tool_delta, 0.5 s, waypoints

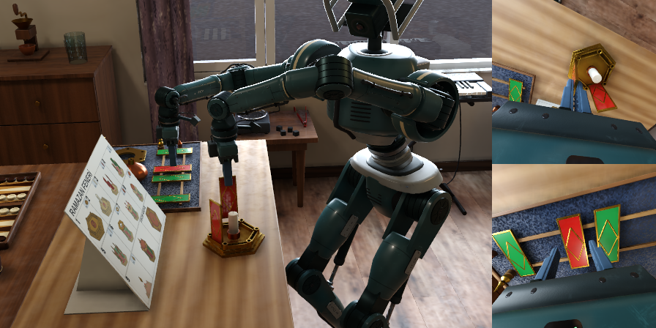R -262 825 1832, 1 100 1, 7 1 -100, 56. L -70 727 1464, 2 100 0, 19 0 -98, 4. Base. Camera 880, -1 42 91, 100 3 0

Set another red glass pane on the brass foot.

R500500499500500500500 L499499506500500500496 B500500500
